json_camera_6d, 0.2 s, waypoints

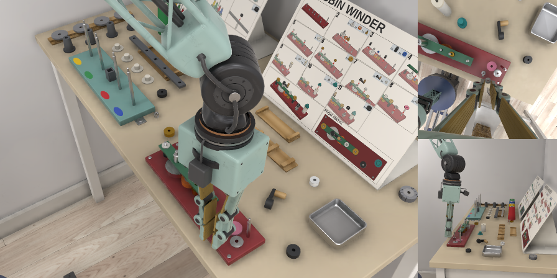R 9 170 846, -6 76 65, 75 46 -47, 16. Camera 1602, -1 -70 -71
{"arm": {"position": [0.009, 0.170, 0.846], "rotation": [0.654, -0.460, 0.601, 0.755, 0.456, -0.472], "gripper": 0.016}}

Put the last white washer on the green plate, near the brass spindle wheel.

{"arm": {"position": [0.000, 0.101, 0.848], "rotation": [0.654, -0.462, 0.600, 0.754, 0.460, -0.468], "gripper": 0.013}}
